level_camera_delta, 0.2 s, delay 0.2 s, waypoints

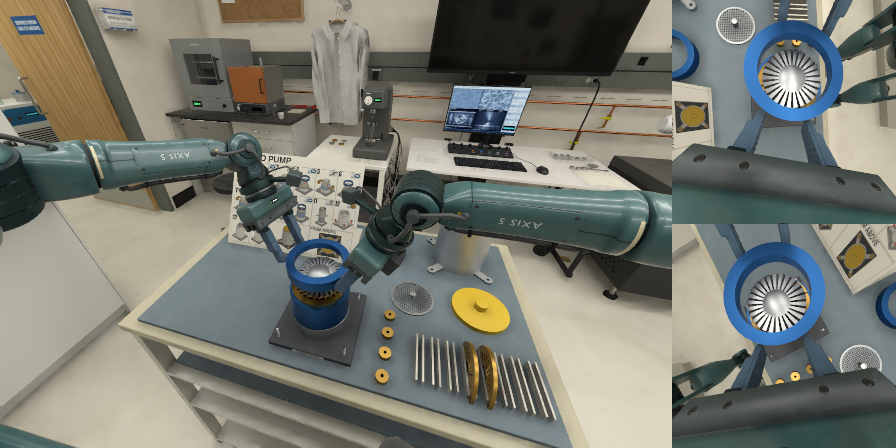R 27 348 339, -38 90 23, 52 0 85, 52. L -96 345 413, 38 90 -22, -51 0 -86, 52. Base. Head 11 34. Camera 548, 0 57 82, 100 0 0

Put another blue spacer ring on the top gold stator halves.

R492497502502499503498 L510500494499501497498 B500500500
